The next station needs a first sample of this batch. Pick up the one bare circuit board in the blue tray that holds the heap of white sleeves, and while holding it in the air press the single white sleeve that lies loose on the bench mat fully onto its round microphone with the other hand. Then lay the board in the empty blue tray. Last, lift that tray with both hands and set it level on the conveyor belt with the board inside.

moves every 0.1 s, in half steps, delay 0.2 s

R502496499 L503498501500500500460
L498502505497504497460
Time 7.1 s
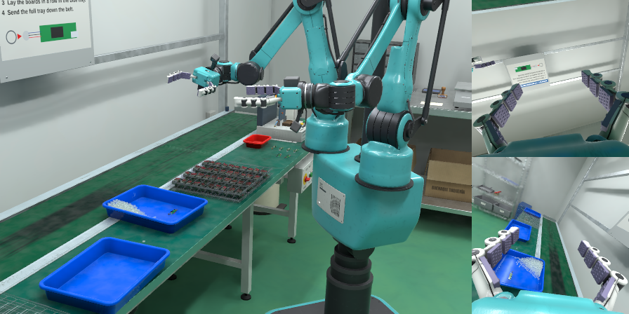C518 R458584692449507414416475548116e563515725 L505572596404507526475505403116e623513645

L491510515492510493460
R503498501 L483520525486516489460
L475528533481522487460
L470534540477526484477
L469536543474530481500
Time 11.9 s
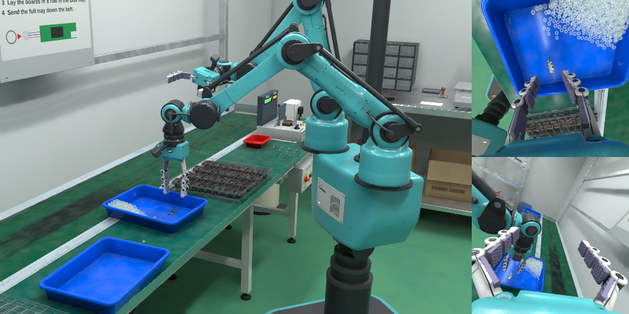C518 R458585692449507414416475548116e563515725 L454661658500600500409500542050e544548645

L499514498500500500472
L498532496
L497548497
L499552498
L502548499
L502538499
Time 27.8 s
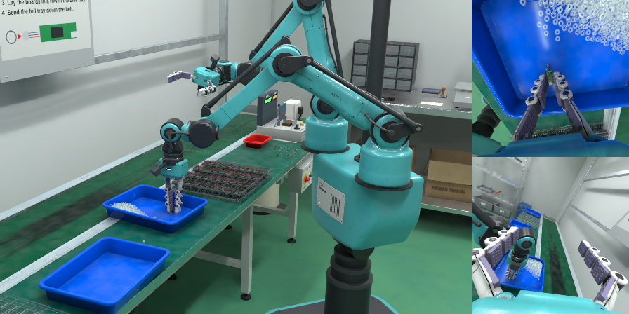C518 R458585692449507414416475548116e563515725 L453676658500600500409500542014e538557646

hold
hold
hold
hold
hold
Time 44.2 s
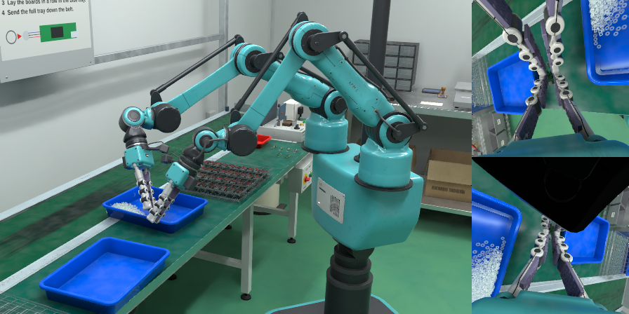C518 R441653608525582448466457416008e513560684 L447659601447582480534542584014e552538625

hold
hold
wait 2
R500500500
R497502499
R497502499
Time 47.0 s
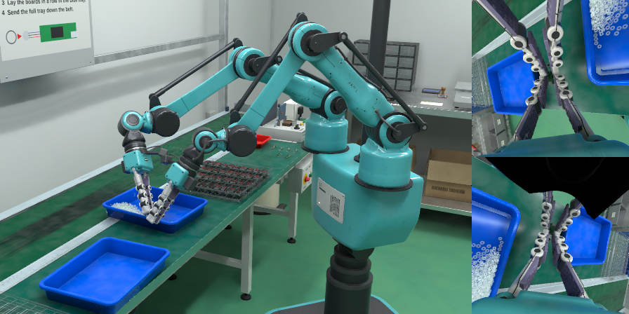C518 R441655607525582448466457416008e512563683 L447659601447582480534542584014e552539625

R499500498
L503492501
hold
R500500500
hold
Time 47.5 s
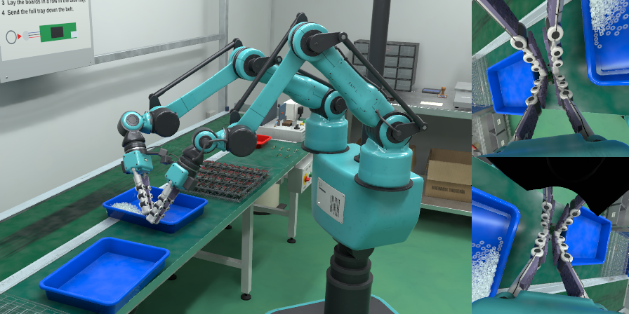C518 R440656607525582448466457416008e512563683 L447659601447582480534542584014e552539625

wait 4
R500500500
hold
hold
hold
R500502500
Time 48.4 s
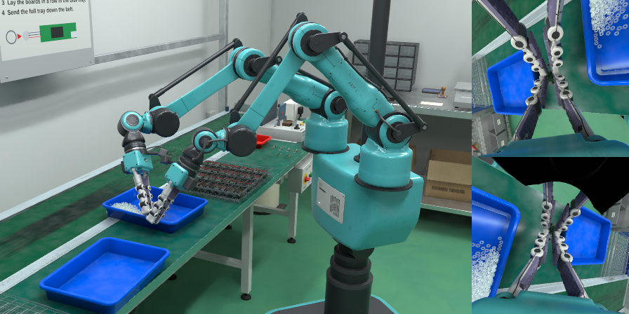C518 R440656607525582448466457416008e512563683 L447659601447582480535542584014e552539625

hold
hold
R500502500
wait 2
R498502501503500501500
hold
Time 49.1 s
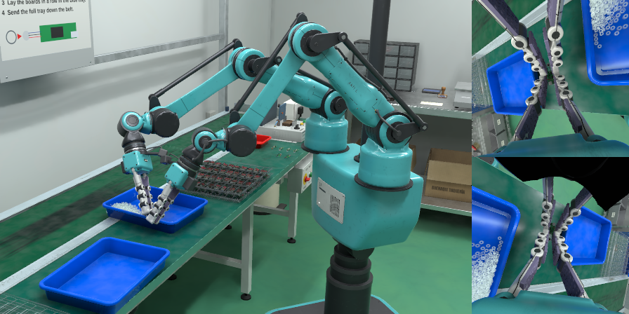C518 R440656607525582448466457416008e512563683 L447659601447582480535542584014e552539625

hold
hold
hold
hold
hold
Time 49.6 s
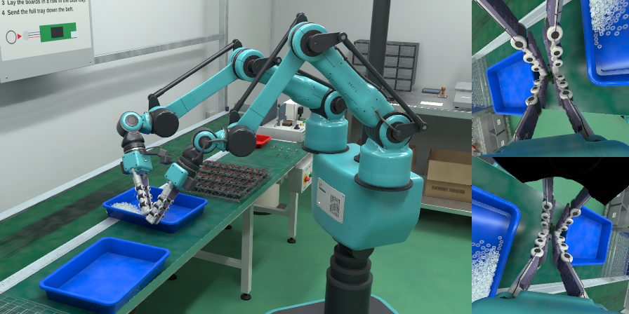C518 R440656607525582449466458416008e512563683 L447660601447582481535542584014e552539625

hold
hold
hold
hold
hold
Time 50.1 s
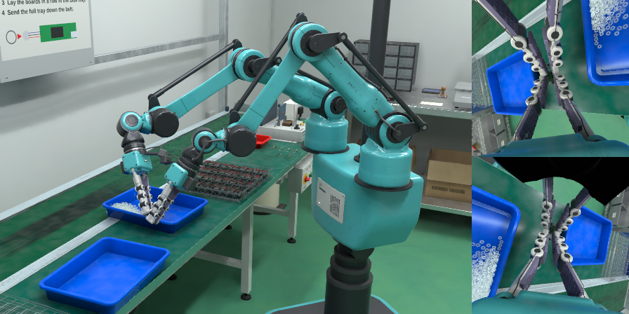C518 R440656607525582449466458416008e512563683 L447660601447582481535542584014e552539625

hold
hold
hold
hold
hold
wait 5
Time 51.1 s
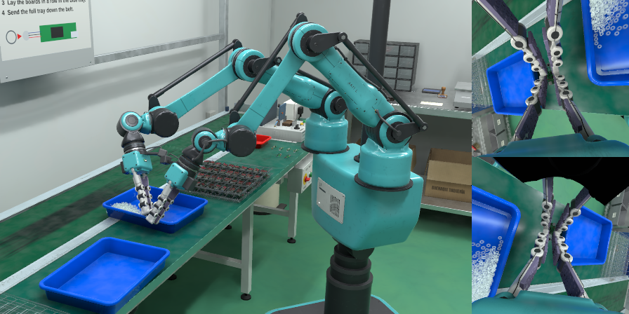C518 R440656607525582449466458416008e512563683 L447660601447582481535542584014e552539625

hold
hold
hold
hold
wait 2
R502498499
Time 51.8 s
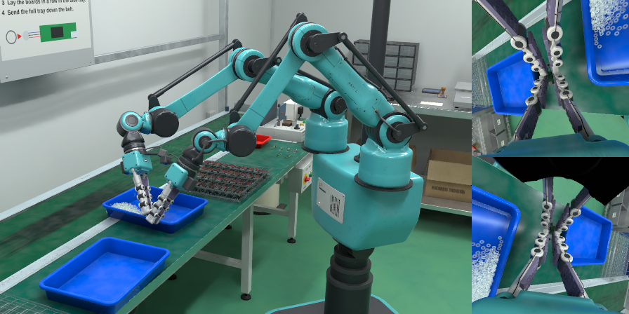C518 R440656607525582449466458416008e512563683 L447660601447582481535542584014e552539625

R504494500501500502510
hold
hold
hold
hold
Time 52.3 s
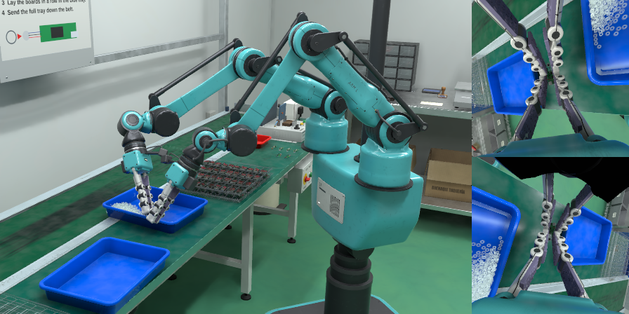C518 R440655607525582449466458416016e512563683 L447659601446582481534542584014e552539625

hold
R502494504
R495486509
R486476517
R471462528500502500500
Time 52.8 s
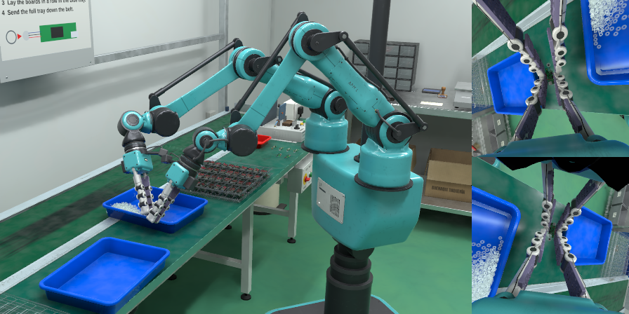C518 R440655607525582449466458416018e512563683 L447659601446582481534542584014e552538625

R462456533500504504524 L502496499500498500500
R469466510502508514500 L500496491505494496500
R487486477503514525500 L500496480507488492500
R510506445504518533500 L499496468514480487500
R524516432502518534500 L496496458518474485500
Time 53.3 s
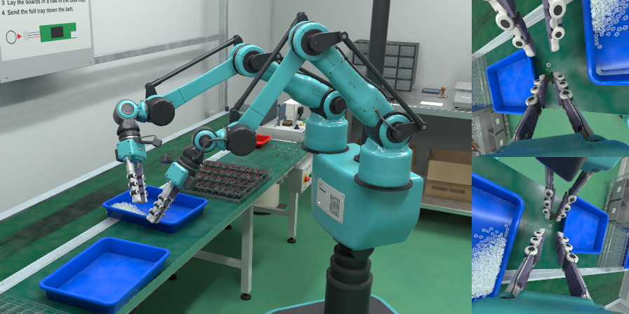C518 R434649611519584449466457417032e512560686 L447659600448583481533541585014e552538625

R523512448500512524500 L494494452519470485500
L494494448519466483500
R505498496500502504500 L494494448518466481500
R503498497 L495496450518466481500
R513508475499504512500 L495496450519466483500
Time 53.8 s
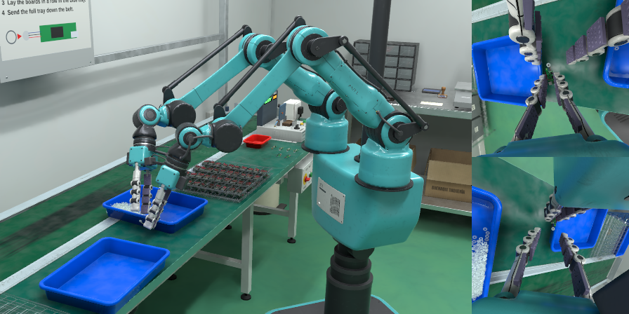C518 R437651601499586449466451419042e520552681 L446659590463591483517525595014e551541621

R520520452497508521500 L494496448519464483500
R523530444496510526500 L496496447518464481500
R514536450496508524500 L496500447518466481500
R506538464497506517500 L495504450517466479500
R498534477496504511500 L494508452515468480500
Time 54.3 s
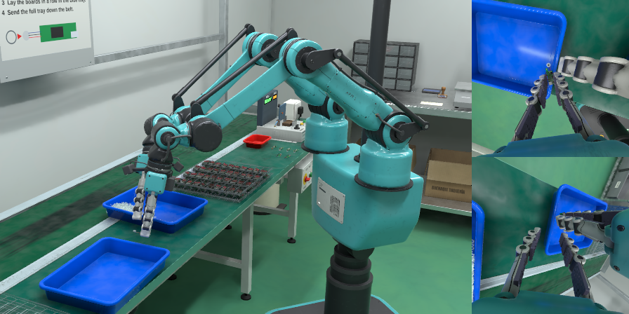C518 R440656593486584448469446422042e523551678 L444658578481598489492509599014e546548614

R498520490 L494514459512470483500
L497520464509474487500
R503498501 L498520470508480490500
L499516478507486490500
L499508487
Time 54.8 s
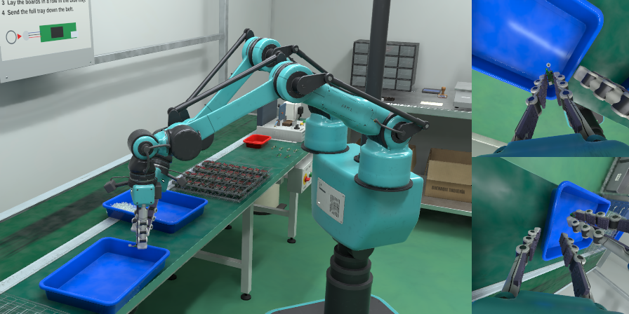C518 R439662588479582446470443424042e523554674 L443662568497600498470501595014e539563607

L500502496501496497500
hold
hold
hold
L501512502
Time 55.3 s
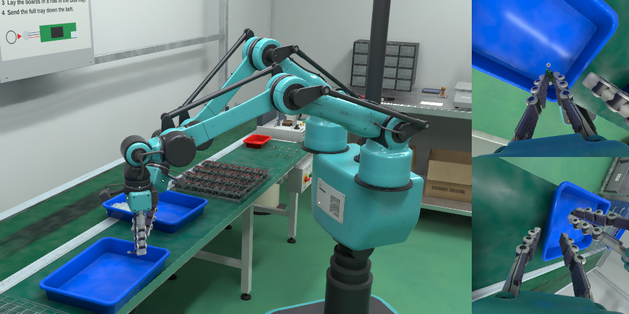C518 R439662588479582446470443424042e523554674 L442664565500600500465500594014e537571604

L501528502
L501542502
L501546502
L503540503
L503532503
L503522501
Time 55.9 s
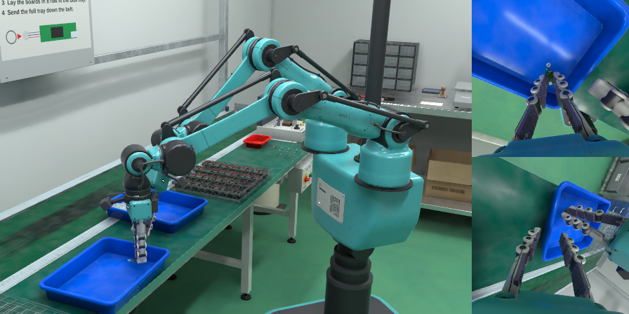C518 R439662588479582447470443424042e523554674 L442671565500600500465500594014e536574603

L501514502
L501506502
hold
hold
L501500502
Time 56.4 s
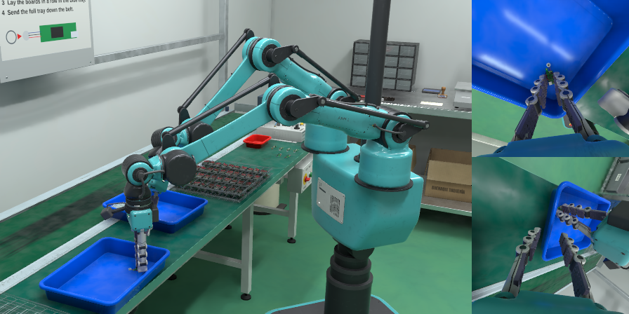C518 R439662588479582446470443424042e523554674 L442676565500600500465500594014e535577603

L501498502500500500511
hold
hold
hold
hold
hold
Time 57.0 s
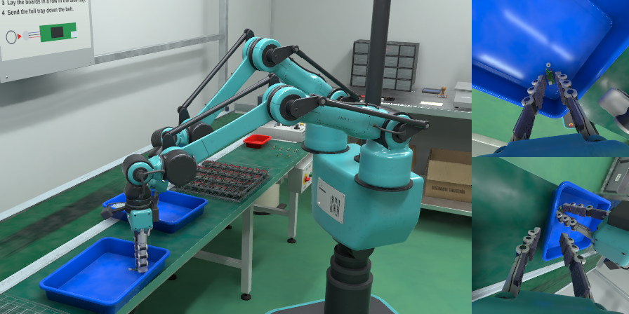C518 R439662588479582446470443424042e523554674 L442676566500600500465500594025e535577603

L501496502
L501480502
L502458499
L505430496503496503500
L510414489505490506516
L518422477509480511500
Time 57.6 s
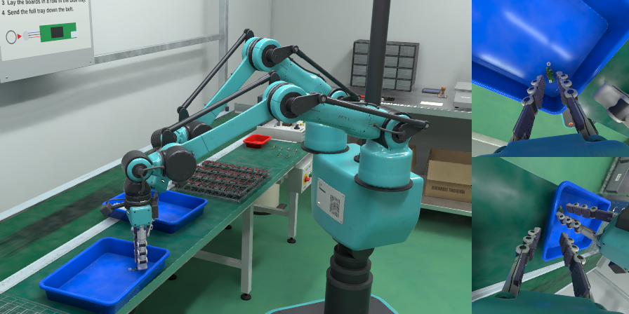C518 R439662588479582447470443424042e523554674 L442672565500600500465500594026e536576603

L524442465516472515500
L529466456519466518500
L530478454520466520500
L528484455518464520500
L528486455518464520500
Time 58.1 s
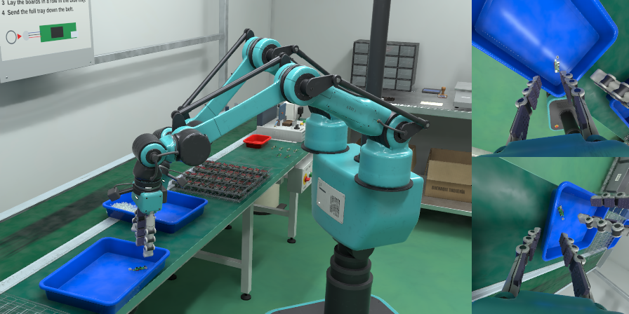C518 R439662588479582446470443424042e523554674 L447659558489599509449486585042e543563599

L528486455520464520500
L528486455520466520500
L529488456520466520500
L527488457519466518500
L524490461519466518500
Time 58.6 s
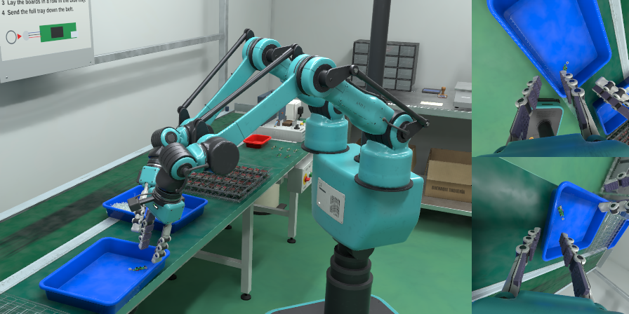C518 R439662588479582446470443424042e523554674 L453657548470594518432465564042e551556592

L519496465517466519500
L511508475516470517500
L502518484515474513500
L493528494511480510500
L488530503508486507500
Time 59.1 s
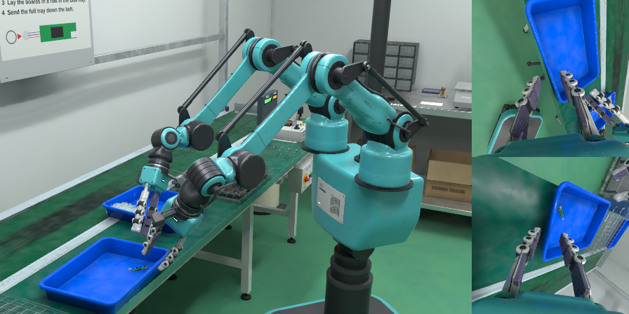C518 R439662588479582447470443424042e523554674 L457657539452585521424448539042e557554586

L490520507504492505500
hold
hold
hold
hold
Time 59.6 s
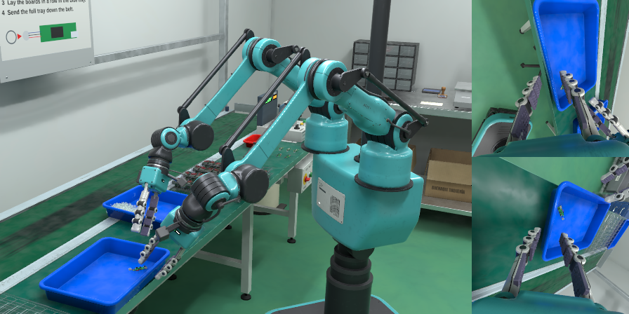C518 R439662588479582447470443424042e523554674 L455663539446582521424443530042e556557584

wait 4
R500508496 L494506507
R499518487 L486516508
R496528482 L481528511
R495530480500500500484 L478530510500500500484
R494528483 L481528511
R495522485 L484522509
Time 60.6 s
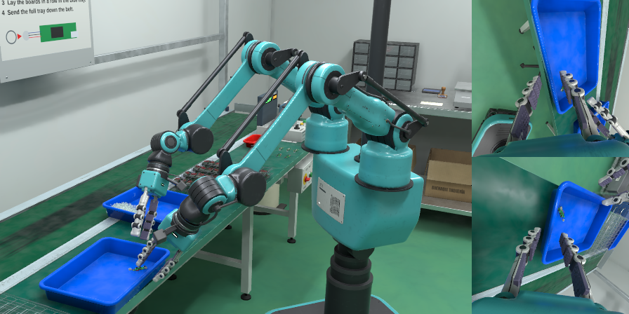C518 R439665586479582447470443424042e522557672 L453666540447582521424443530042e554560584

R496512491
L497502503
R501498502
R503496503500500500474 L502496504500500500474
hold
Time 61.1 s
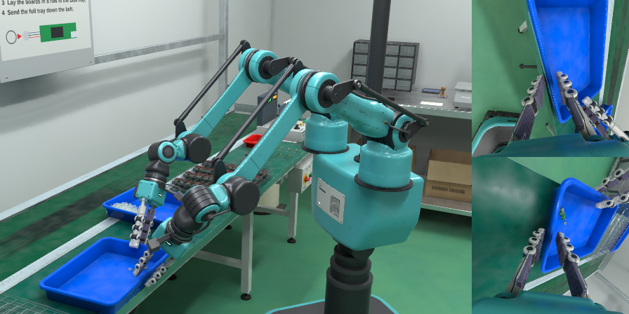C518 R438670583479582447470443424026e520562670 L450671541447582521424443530026e552564584

R501496502
hold
hold
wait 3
R501482502 L501482502
R501466502 L501466502
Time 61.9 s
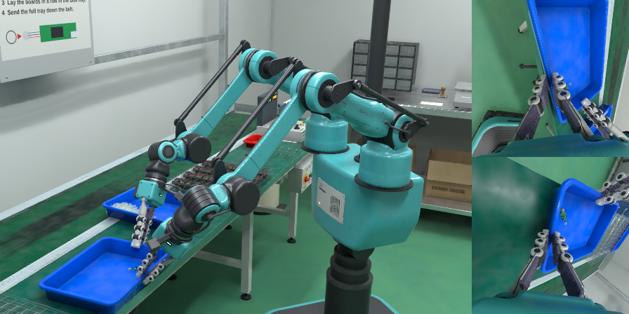C518 R438670583479582447470443423009e520562670 L450671541447582521424443530008e552564584

R501444502 L501444502
R502430505 L501430506
R499420522 L497420523
R496422544 L494420545
R491440572 L489438573
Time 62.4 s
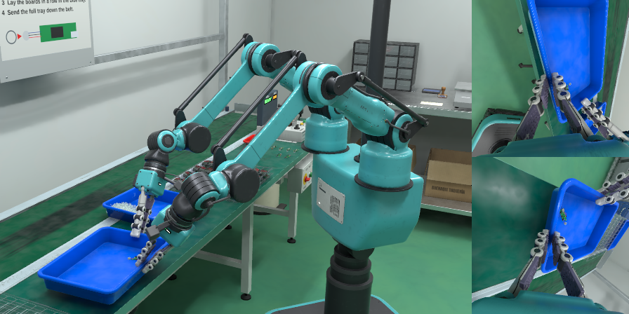C518 R438660583480582447470443423009e522558671 L450661542447582521423443530008e554560585

R487462594 L486462594
R486482605 L484482606
R486492610501502502500 L484492610500502500500
R486496610 L484496610
R486498610 L484496610
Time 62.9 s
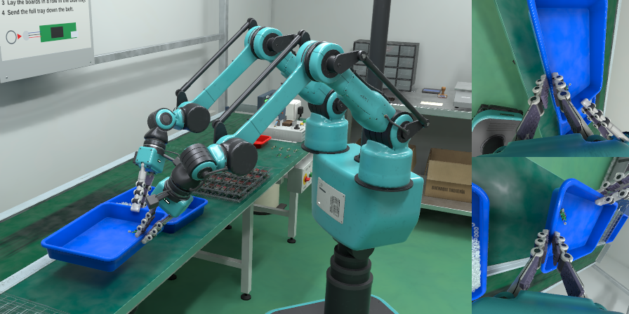C518 R435651601480582446470443424009e524547681 L447652560446582521424443530008e556548595

R486498610 L484496610
R486498610 L484496610500504500500
R486498610501502502500 L484496610
R486498610 L484494610
R486498610 L486496610
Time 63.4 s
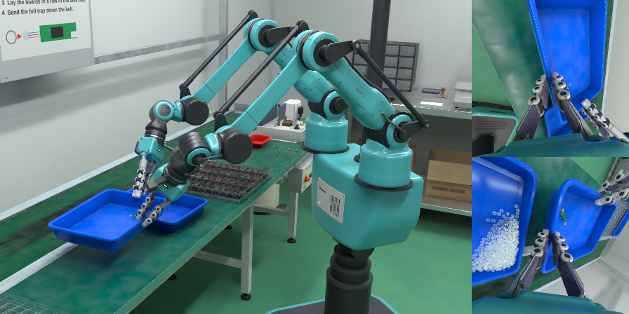C518 R432651626479582447469443424009e523541692 L443652584446582521424443530008e554543606

R486498610 L486496610
R488498609 L486496610502504499500
R485498608 L485494608
R485498608503502501500 L486494610
R485498608 L486496610
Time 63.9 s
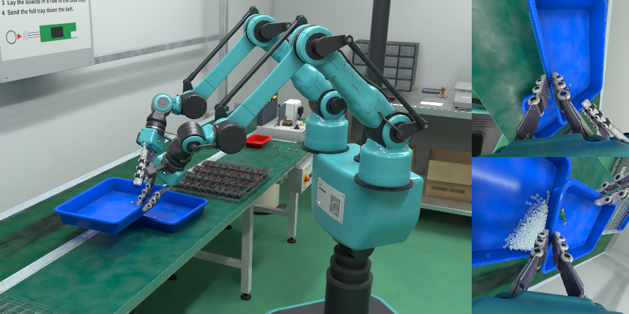C518 R428651651478582447468442425009e522539703 L439652609447582521424443531008e553540617

R487500607 L486496610
R487500607501502502500 L485496608502504499500
R485498608 L485496608
R485498608 L485496608
R485498608 L485494608501504502500
